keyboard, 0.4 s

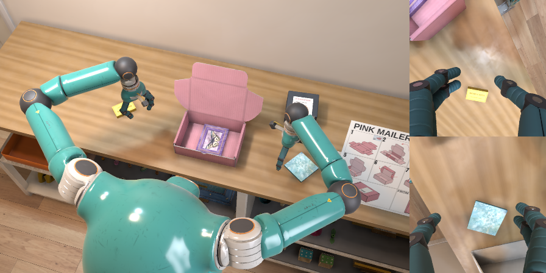R 243 1364 793, 0 100 0, 52 0 85, 119, tips 0 -69 145, 12 68 147, -12 67 147. L -288 1289 937, 1 100 2, -80 2 -60, 53, tips 0 35 145, 12 -35 147, -12 -35 147. Base. Camera 1459, -3 84 54, 100 4 0

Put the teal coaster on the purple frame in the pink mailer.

R> d50 f5 s19 e19
